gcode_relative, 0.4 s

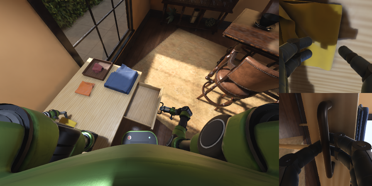R 394 -214 724, 33 91 -25, 9 24 97, 0, tips 0 -4 142, 12 2 143, -12 2 143. L 254 615 856, -5 2 -100, 94 -34 -6, 42, tips 0 30 146, 12 -29 147, -12 -29 147. Base. Head 0 62. Camera 97 1 1625, 47 0 -88, 0 -100 0

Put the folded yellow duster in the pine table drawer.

T2 G91 G1 X0.8 Y-1.3 Z-6.2 A0.0 B0.0 C0.0 S42.3
